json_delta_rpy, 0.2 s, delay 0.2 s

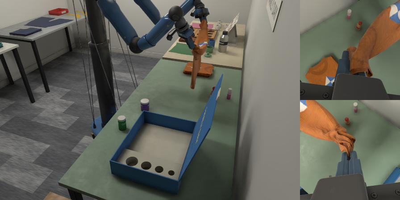R 634 -204 425, 36 39 -85, 74 -68 0, 4. L 640 227 426, 43 -43 -79, -71 -71 0, 7. Base. Camera 855 -1454 881, -30 78 -55, 94 35 -1

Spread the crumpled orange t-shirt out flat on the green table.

{"right": {"grip": 0.00}, "left": {"grip": 0.06}}
